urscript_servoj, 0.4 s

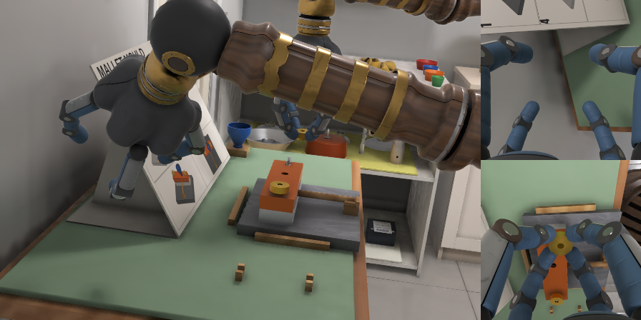R joints 46 39 -88 97 39 -97 -101, 613 -134 141, 0 -2 -100, -84 54 -1, 25, tips 0 -22 179, 22 0 179, 0 22 178, -22 0 179. L joints 26 8 -6 96 42 -77 13, 731 284 191, 59 -47 -65, -76 -60 -25, 99, tips 0 59 179, 59 0 179, 0 -59 179, -59 0 179. Torso joints 578. Camera 249 994 470, 38 -87 -32, -90 -42 8
servoj([0.7963, 0.6789, -1.5296, 1.6899, 0.6725, -1.6998, -1.7586]) # right
rq_move(223) # right
set_thumb([0.000, -0.022, 0.179]) # right
set_index([0.022, 0.000, 0.179]) # right
set_middle([0.000, 0.022, 0.178]) # right
set_ring([-0.022, 0.000, 0.179]) # right
servoj([0.4538, 0.1341, -0.1127, 1.6835, 0.7389, -1.3359, 0.2196]) # left
rq_move(126) # left
set_thumb([0.000, 0.059, 0.179]) # left
set_index([0.059, 0.000, 0.179]) # left
set_middle([0.000, -0.059, 0.179]) # left
set_ring([-0.059, 0.000, 0.179]) # left
set_torso([0.578])

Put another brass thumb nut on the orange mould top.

servoj([0.6951, 0.7784, -1.5796, 1.6501, 0.7724, -1.6251, -2.1254]) # right
rq_move(242) # right
set_thumb([0.000, -0.009, 0.172]) # right
set_index([0.000, -0.003, 0.168]) # right
set_middle([0.001, 0.003, 0.168]) # right
set_ring([0.000, 0.001, 0.167]) # right
servoj([0.4541, 0.1333, -0.1125, 1.6852, 0.7399, -1.3368, 0.2192]) # left
set_middle([0.001, -0.060, 0.179]) # left
